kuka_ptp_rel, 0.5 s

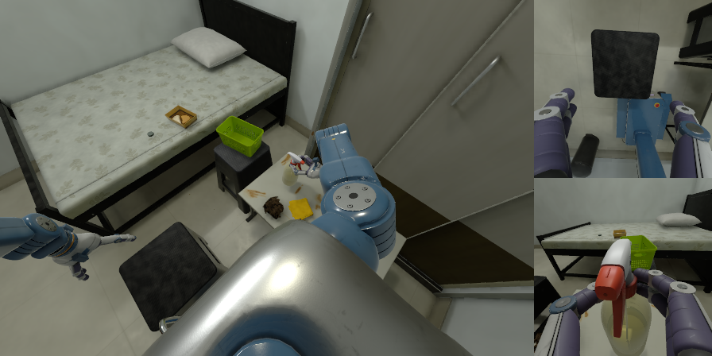R joints 59 50 65 125 -95 -74, 420 -554 721, 96 17 -23, 17 -99 0, 28, tips 0 -22 145, 12 22 146, -12 23 146. L joints 125 0 97 0 -27 90, 546 224 855, 0 0 -100, 0 -100 0, 126, tips 0 75 145, 12 -74 147, -12 -74 147. Torso joints 741. Camera 128 -50 1488, 36 -38 -85, -71 -71 1

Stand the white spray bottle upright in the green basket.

R: PTP_REL {A1 24.33, A2 7.94, A3 11.05, A4 -9.67, A5 16.69, A6 -4.19}
R: GRIP(12.8)
